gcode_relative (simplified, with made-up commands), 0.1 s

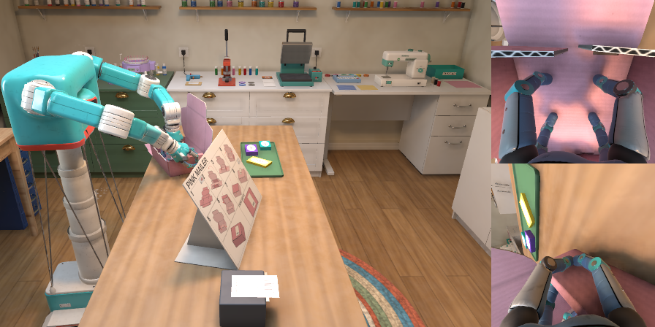R 522 -127 42, 67 30 -68, -72 47 -51, 13, tips 0 -7 123, 7 0 123, 0 20 122, -20 0 122. L 424 8 15, 0 -1 -100, 34 94 -1, 78, tips 0 46 123, 48 0 123, 0 -45 123, -44 0 123. Base. Camera 565 -1668 773, 10 90 -43, 99 -10 1

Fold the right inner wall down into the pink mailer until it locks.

T1 G91 G1 X0.0 Y0.0 Z0.0 A0.0 B0.0 C0.0 S0.0
T2 G91 G1 X0.0 Y0.0 Z0.0 A0.0 B0.0 C0.0 S79.9
T2 M100 (middle) 0.0 -1.5 -0.9
T2 M100 (ring) -1.1 0.0 0.0
